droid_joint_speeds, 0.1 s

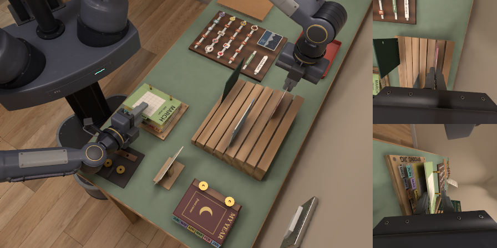R joints 30 92 45 95 -8 39 -22, 346 113 875, -40 88 -26, -11 24 97, 28. L joints 22 49 -2 52 -17 74 -85, 571 460 988, -5 -2 -100, 91 41 -5, 2. Torso joints 584. Base. Camera 827 -42 1654, -41 26 -87, 56 83 -1

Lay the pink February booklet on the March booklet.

[0.19, -0.15, 0.07, -0.03, -0.01, 0.31, -0.11, 0.75, -0.09, -0.26, 0.02, -0.12, 0.01, 0.33, -0.02, 1.00, 0.000, 0.000, 0.000, 0.00]
